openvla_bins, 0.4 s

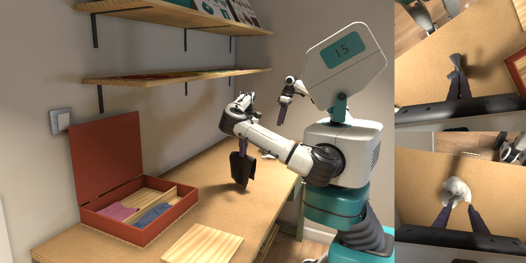R 502 -52 1713, -14 93 33, -50 22 -84, 50. L 210 103 1306, -3 98 21, -81 10 -58, 3. Base. Camera 596, -1 -97 -25

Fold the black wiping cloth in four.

128 128 128 128 128 128 100 110 123 111 123 148 140 8 128 128 128
